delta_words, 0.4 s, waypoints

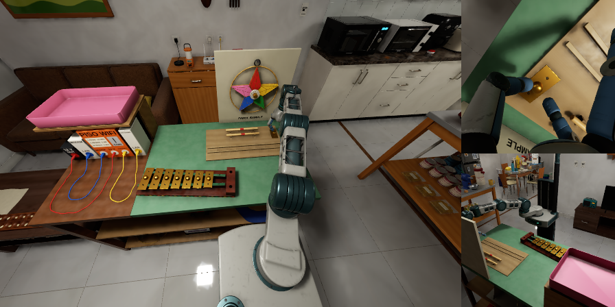R 299 666 765, -1 100 5, -100 0 -6, 29, tips 0 -24 158, 124 0 138, 0 24 157, -124 0 138. Base. Camera 726, 0 77 64, 100 0 0

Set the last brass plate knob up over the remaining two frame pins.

R left 6 down 23 away 9 tipaway 2 cw 1 open 1t500501500i500500500m500500500r500500500 B500500500
